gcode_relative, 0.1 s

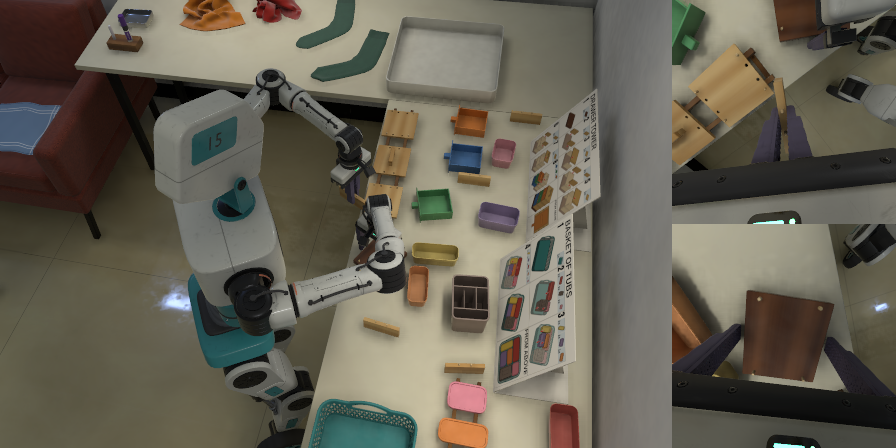R 438 27 815, 0 0 -100, -51 86 0, 128. L 417 203 911, 0 0 -100, -87 -50 0, 10. Base. Camera 90 -960 2470, 13 57 -81, 95 -31 -7

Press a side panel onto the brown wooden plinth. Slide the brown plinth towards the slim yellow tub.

T1 G91 G1 X0.1 Y0.0 Z3.8
T2 G91 G1 X0.0 Y0.0 Z0.0 A0.0 B0.0 C0.0 S0.4
